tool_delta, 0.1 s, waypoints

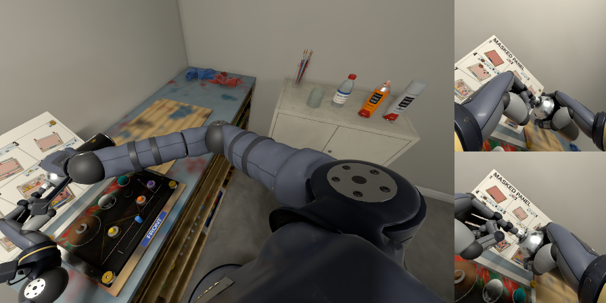R -478 425 269, -42 89 19, -83 -46 32, 32, tips 12 24 122, 19 75 124, 4 65 124, -12 70 121, -28 102 103. L -487 401 204, 0 -9 100, 97 25 2, 0, tips 21 -44 81, 17 -51 125, 6 -43 75, -10 -40 66, -22 -39 60. Base. Head -40 49. Camera 1497, 0 75 66, 100 0 0

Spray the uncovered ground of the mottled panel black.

R539500493499500498485t505526493i502485498m501496498r500497499l500500500 L500493483499500500500t501500500i499496500m500500500r500500500l500501501 B500500500 E499500
